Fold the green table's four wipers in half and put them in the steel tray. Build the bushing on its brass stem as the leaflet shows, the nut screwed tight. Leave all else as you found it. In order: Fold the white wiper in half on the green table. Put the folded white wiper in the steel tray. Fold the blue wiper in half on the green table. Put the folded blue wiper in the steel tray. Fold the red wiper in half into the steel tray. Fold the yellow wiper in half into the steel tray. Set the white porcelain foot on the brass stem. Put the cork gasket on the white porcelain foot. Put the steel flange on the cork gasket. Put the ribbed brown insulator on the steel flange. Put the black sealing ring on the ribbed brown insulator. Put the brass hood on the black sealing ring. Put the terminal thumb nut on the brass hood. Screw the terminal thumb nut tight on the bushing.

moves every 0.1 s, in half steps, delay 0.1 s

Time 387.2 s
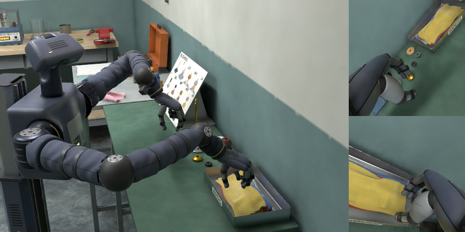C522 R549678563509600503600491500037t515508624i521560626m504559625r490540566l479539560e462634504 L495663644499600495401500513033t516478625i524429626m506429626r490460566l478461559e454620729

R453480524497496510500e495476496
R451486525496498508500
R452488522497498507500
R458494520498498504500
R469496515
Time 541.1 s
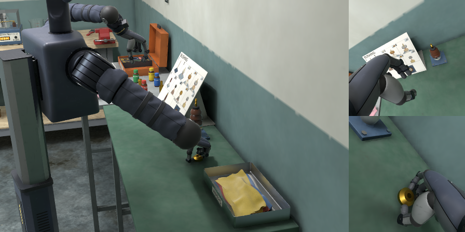C522 R521705652501600500584499555023t516521607i517573608m507545563r490542556l478542551e508633561 L461613708502600496415500448033t516478625i524429626m506429626r490460566l478461559e376570749

R500486500r500500502l501499502
R500488500m500500503
R500490500t500503499
Ri501496499
R500496500t500504499i501495498m500500499r500500499l500500499
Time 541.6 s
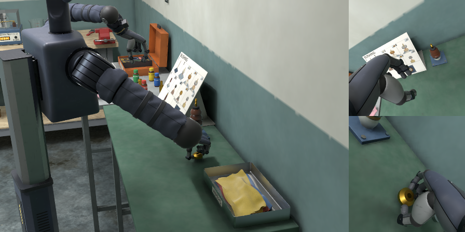C522 R521702652501600500584499555023t516521606i516573608m507545566r490542558l479541553e508632560 L461613708502600496415500448033t516478625i524429626m506429626r490460566l478461559e376570749

Rt500505499i501494498m500500498r500501498l500501499
Rm500500497
Rt501506498i501494498l500501499
Rt501507498i501493498
Rr500500499
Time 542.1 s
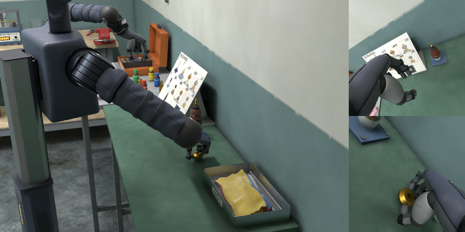C522 R521702652501600500584499555023t516521606i517573607m507545563r490543557l478542552e508632560 L461613708502600496415500448033t516478625i524429626m506429626r490460566l478461559e376570749

hold
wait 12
R501490502
R501478504
R500464507500498500500
R500456510
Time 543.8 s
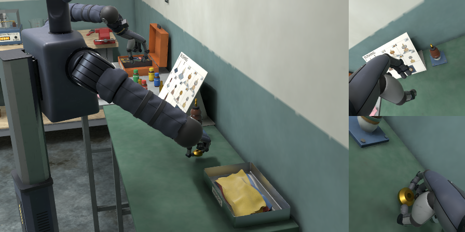C522 R521699653501600500584499555023t517521606i517572607m507545563r490543556l478542551e509632560 L461613708502600496415500448033t516478625i524429626m506429626r490460566l478461559e376570749

R502450513500496500500
R502450516e516476508
R502448520500498500500e517476513
R501450522500496500500e513480515
R500452524e513480518
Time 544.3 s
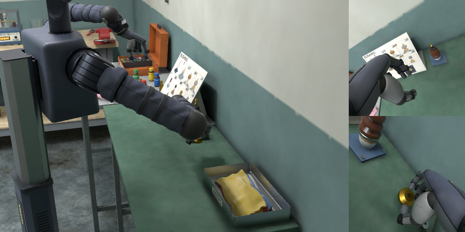C522 R522686657501600500582499557023t517521606i517572607m507545563r490543556l478542551e512627563 L461613708502600496415500448033t516478625i524429626m506429626r490460566l478461559e376570749

R501452526501496502500
R502452530
R504452534500496500500
R505452538499496498500
R505452541500496500500
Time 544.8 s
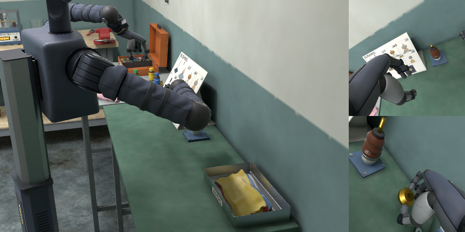C522 R522673665500600501580499560023t517521606i517572607m507545563r490543556l478542551e515622569 L461613708502600496415500448033t516478625i524429626m506429626r490460566l478461559e376570749

R503454542500496500500
R504456544500496500500
R504460546500496500500
R505462548500496500500
R503468549502496499500e503478545
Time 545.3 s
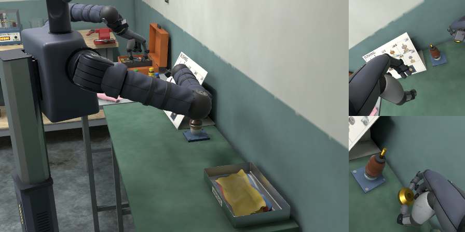C522 R524662677500600500578499563023t517521606i517572607m507545563r490543556l478542551e517617580 L461613708502600496415500448033t516478625i524429626m506429626r490460566l478461559e376570749

R500474549502496499500
R500480549500496500500
R499486550500496500500
R497492551502496499500t499507498
R497496554502496499500
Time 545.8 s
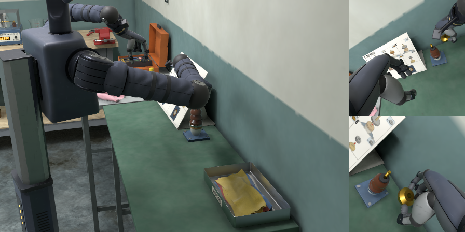C522 R524656691500600501575499566023t517521606i517572607m507545563r490543556l478542551e516613593 L461613708502600496415500448033t516478625i524429626m506429626r490460566l478461559e376570749

R496498557500496500500
R495498558500496500500
R494498551502496499500
R495500541
R496508525
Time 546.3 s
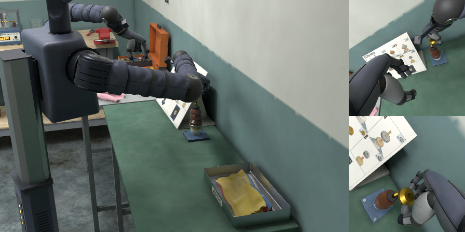C522 R523656706501600501573499569023t515521606i517573607m507545563r490543556l478542551e511612606 L461613708502600496415500448033t516478625i524429626m506429626r490460566l478461559e376570749

R497514512
R498510504
R500502500
hold
hold
hold
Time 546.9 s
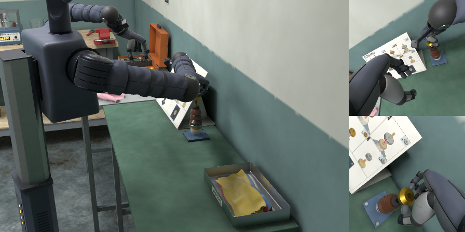C522 R522658708501600501573499569023t515521606i517573607m507545563r490543556l478542551e509613610 L461613708502600496415500448033t516478625i524429626m506429626r490460566l478461559e376570749

R500500500
R498502501e501494502
R498504501
R500504500
R499506498
R499506498
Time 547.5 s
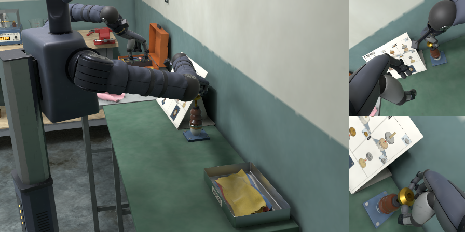C522 R522660709501600501573499569023t515521606i517573607m507545563r490543556l478542551e509613610 L461613708502600496415500448033t516478625i524429626m506429626r490460566l478461559e376570749

R500508500
R500508500
R499508498
R499506498
R500508500
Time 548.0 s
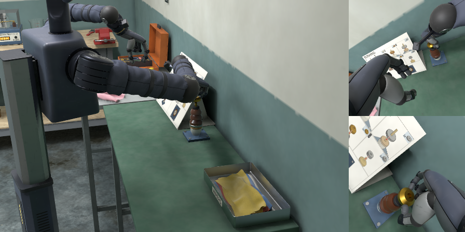C522 R522662709501600501573499569023t515521606i517573607m507545563r490543556l478542551e509614610 L461613708502600496415500448033t516478625i524429626m506429626r490460566l478461559e376570749

R500508500
R497508500
R497506500t502507498
R500506500
R500506500
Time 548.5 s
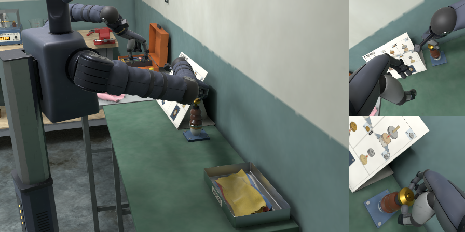C522 R522664709501600501573499569023t516521606i517573607m507545563r490543556l478542551e508615610 L461613708502600496415500448033t516478625i524429626m506429626r490460566l478461559e376570749

R500508500
R500508500
R499508498
R500506500
R500504500
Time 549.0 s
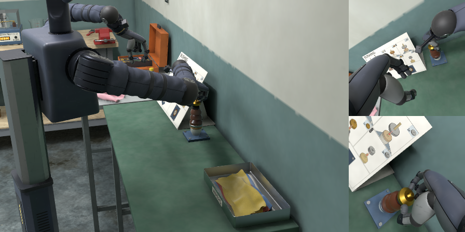C522 R522667709501600501573499569023t517521606i517573607m507545563r490543556l478542551e508616610 L461613708502600496415500448033t516478625i524429626m506429626r490460566l478461559e376570749

hold
R499500498
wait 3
Rt500503499i501496499
Rt500500501i500499500
Rt500498500i500501500
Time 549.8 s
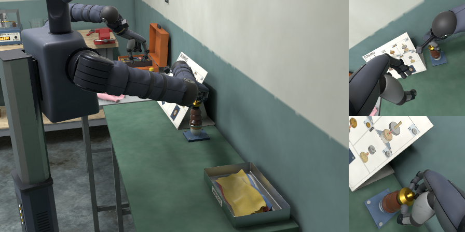C522 R522667709501600501573499569023t517521606i517573608m507545563r490543556l478542551e508617610 L461613708502600496415500448033t516478625i524429626m506429626r490460566l478461559e376570749

Rt499497500i499503500
Rt498497500i499503500
Rt500498500i500503500m500500502r500499501l500499501
Rt500499500m500499506r500498504l500500503
Rm500498507r500499504l500499504
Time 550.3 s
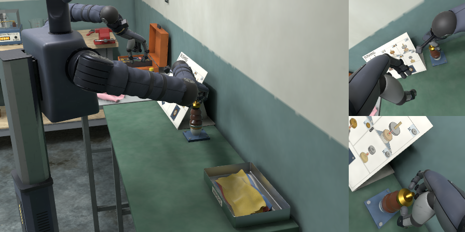C522 R522667709501600501573499569028t516517607i516576608m507545563r490543556l478542551e508617610 L461613708502600496415500448033t516478625i524429626m506429626r490460566l478461559e376570749

Rm500499507r500498504
Rm500500505r500498503
Rr500499503l500500502
hold
hold
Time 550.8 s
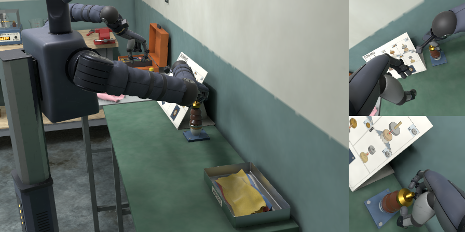C522 R522667708501600501573499569028t516517607i516577608m507543572r490540562l478541555e508617610 L461613708502600496415500448033t516478625i524429626m506429626r490460566l478461559e376570749

R506498491r500501501l501499501
R515492480498502501500m500500499
R524490465m499500500r500500502
R527488456500502500500m500500501l500500501
R525494445500502500500r500500502e524494448
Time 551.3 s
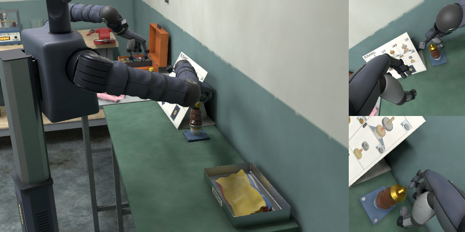C522 R526665703500600501573499568028t516517607i516577608m506543573r490540564l478540557e510616606 L461613708502600495415500448033t516478625i524429626m506429626r490460566l478461559e376570749

R522500438500502500500m500500501l500500501
R518504433500502500500
R514508431498502501500
R513510429498502501500l500499501
R513514429
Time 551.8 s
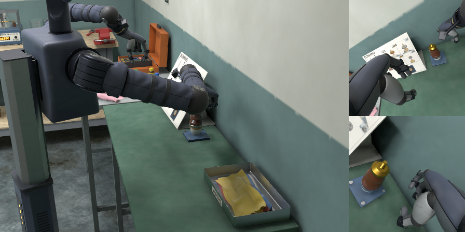C522 R531666686501600500575499567028t516517607i516577608m506543574r490540566l478540558e515617590 L461613708502600495415500448033t516478625i524429626m506429626r490460566l478461559e376570749

R512516430500502500500e508502433
R512516430l501500501e506498432
R512518430500502500500
R509520430498502501500
R507520431
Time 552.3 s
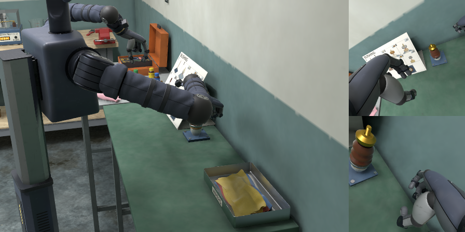C522 R534671667501600501576499565028t516517607i516577608m506543574r490540566l479539560e517618571 L461613708502600495415500448033t516478625i524429626m506429626r490460566l478461559e376570749

R508520433
R510524429500502500500
R511528426
R508530425e487492433
R506532427e485490437
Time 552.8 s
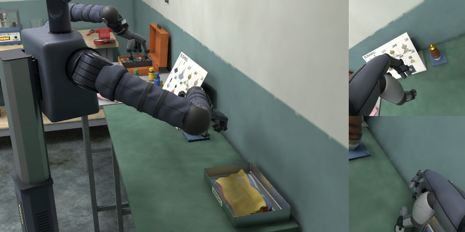C522 R536677648501600500577499564028t516517607i516577608m506543574r490540566l479539560e514618553 L461613708502600495415500448033t516478625i524429626m506429626r490460566l478461559e376570749

R508536433500502500500e482494444
R507540441
R505544452
R503546463
R501550474
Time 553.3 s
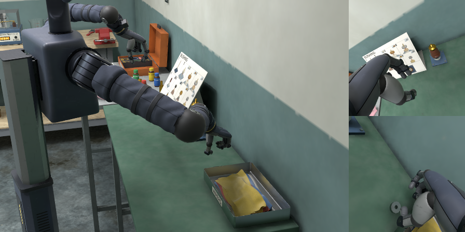C522 R538688632501600500577499564028t516517607i516577608m506543574r490540566l479539560e510617539 L461613708502600496415500448033t516478625i524429626m506429626r490460566l478461559e376570749

R501550484
R500544493
R500534497
R500518497
hold
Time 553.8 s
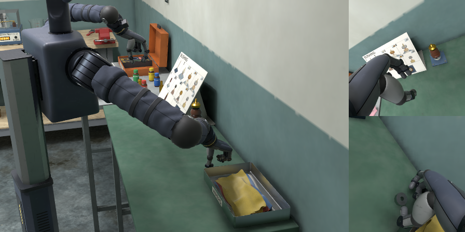C522 R538699629501600500577499564028t516517607i516577608m506543574r490540566l479539560e507622538 L461613708502600496415500448033t516478625i524429626m506429626r490460566l478461559e376570749

hold
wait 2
R501500502t500503500i500497500
R501502502t500503499i500498499l500500499
R500504500t500502500i500497500
R500506500t500502499i500498499
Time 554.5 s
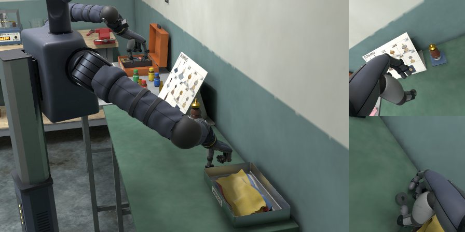C522 R538699629501600500577499564025t516519606i516575607m506543574r490540566l479539560e507622538 L461613708502600496415500448033t516478625i524429626m506429626r490460566l478461559e376570749

R500510500t500499500i500500501
R498512501t500502500i500498500
R500512500t500499500i500500501l500500501
R500510500
R500510500i500501500
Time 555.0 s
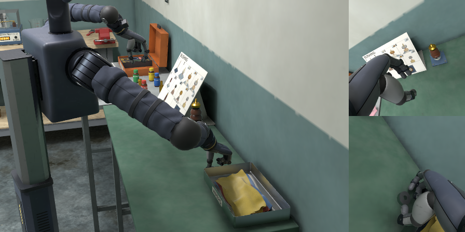C522 R539702629501600500577499564023t516520606i516573608m506543574r490540566l479539560e507623539 L461613708502600496415500448033t516478625i524429626m506429626r490460566l478461559e376570749

R500512500
R500512500
R500508500
R500506500
hold
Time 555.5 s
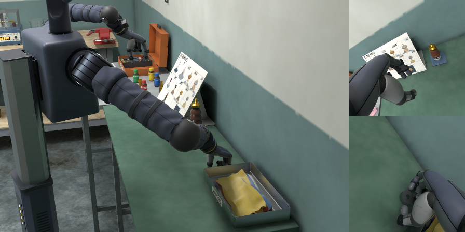C522 R538705629501600500577499564024t516519606i516574608m506543574r490540566l479539560e506625540 L461613708502600496415500448033t516478625i524429626m506429626r490460566l478461559e376570749

hold
hold
hold
hold
R500502500
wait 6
Rt501504500i501495500
hold
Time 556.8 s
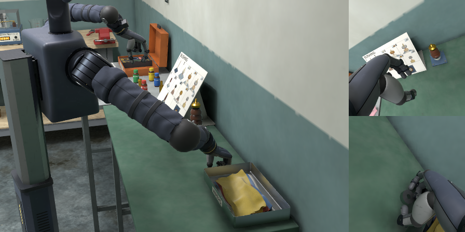C522 R538705629501600500577499564024t516519606i516574608m506543574r490540566l479539560e506625540 L461613708502600496415500448033t516478625i524429626m506429626r490460566l478461559e376570749

Ri501495500
Ri500495500
Rt500503500i500495500
R500502500i499500500
Rt500500499i500499499l500500499
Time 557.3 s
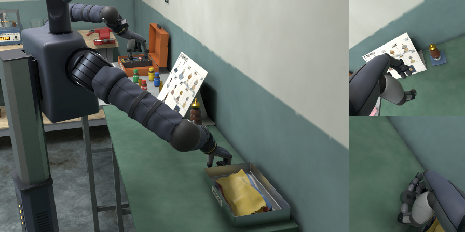C522 R539705629501600500577499564017t517524606i517567608m506543574r490540566l479539560e506625540 L461613708502600496415500448033t516478625i524429626m506429626r490460566l478461559e376570749

Rt500502499i501497498m500500498r500500498l500500498
R500500500t500504499i501494498m500500497r500500497l501500497
Rm500500497
Rt501505499i501493498m500500497r500500497l501501497
Rt501506498m500500497r500500497
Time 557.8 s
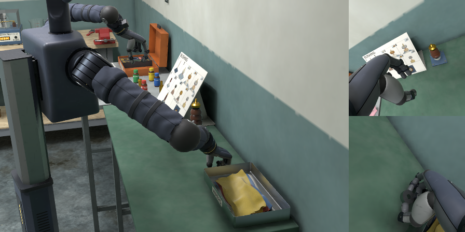C522 R538706629501600500577499564015t517525606i517567607m506543571r490540563l479539557e506625540 L461613708502600496415500448033t516478625i524429626m506429626r490460566l478461559e376570749

Rm500500497l500500498
Rm500500497r500500497l500500498
hold
Rm500500497r500501497l500501498
R500498500
R500494500t500505498m500500497r500501498l500501498
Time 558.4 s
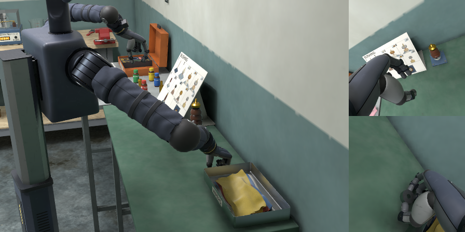C522 R538705629501600500577499564015t517525606i517567608m506544566r490541558l479541553e506625540 L461613708502600496415500448033t516478625i524429626m506429626r490460566l478461559e376570749

R500490500
R500486500
R500484500m500502499r499501499l500501499
R500484500
R500484500
